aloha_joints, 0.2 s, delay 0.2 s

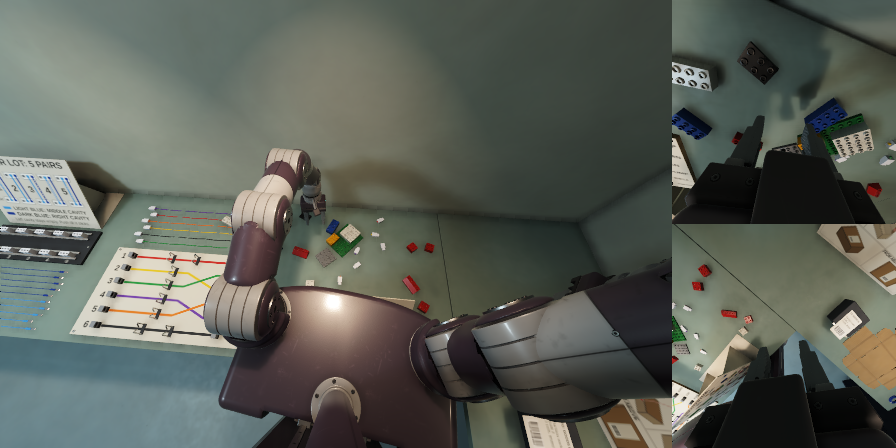R joints 61 -2 12 126 0 43 -31, 192 -426 404, 0 -1 -100, -49 -87 1, 42. L joints 3 73 19 58 4 43 8, 491 203 65, -21 -6 -98, 26 -96 1, 54. Torso joints 847. Base. Head 12 60. Camera 8 13 926, 49 10 -87, 21 -98 0
[0.061, 1.270, 0.327, 1.010, 0.078, 0.748, 0.141, 0.58, 1.063, -0.031, 0.208, 2.203, -0.007, 0.756, -0.540, 0.45, 0.847, 0.000, 0.000, 0.000, 0.208, 1.047]

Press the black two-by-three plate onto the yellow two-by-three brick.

[0.131, 1.258, 0.347, 0.997, -0.026, 0.589, -0.299, 0.58, 1.062, -0.031, 0.208, 2.203, -0.007, 0.755, -0.540, 0.45, 0.847, 0.000, 0.000, 0.000, 0.209, 1.047]
